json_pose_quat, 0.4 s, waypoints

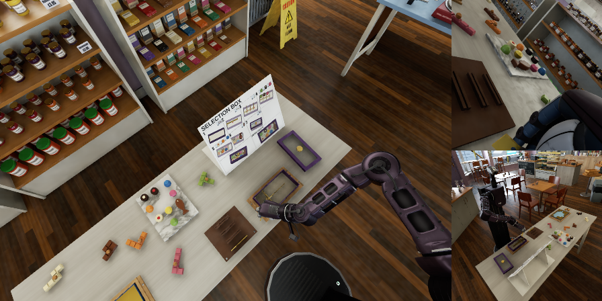R 503 -62 96, 16 8 -98, 88 44 18, 0, tips 13 36 104, 20 44 105, 4 44 105, -9 35 48, -18 34 43. Base. Camera 472 106 1008, 34 -27 -90, -72 -69 -6
{"arm": {"position": [0.503, -0.062, 0.096], "rotation": [0.048, 0.524, 0.847, 0.076], "gripper": 0.000, "thumb": [0.013, 0.036, 0.104], "index": [0.020, 0.044, 0.105], "middle": [0.004, 0.044, 0.105], "ring": [-0.009, 0.035, 0.048], "little": [-0.018, 0.034, 0.043]}, "base": [0.000, 0.000, 0.000]}

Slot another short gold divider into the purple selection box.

{"arm": {"position": [0.501, -0.127, 0.088], "rotation": [0.035, 0.382, 0.920, 0.082], "thumb": [0.017, 0.064, 0.089], "index": [0.016, 0.029, 0.098], "middle": [0.004, 0.031, 0.097], "ring": [-0.009, 0.036, 0.047], "little": [-0.018, 0.035, 0.042]}}
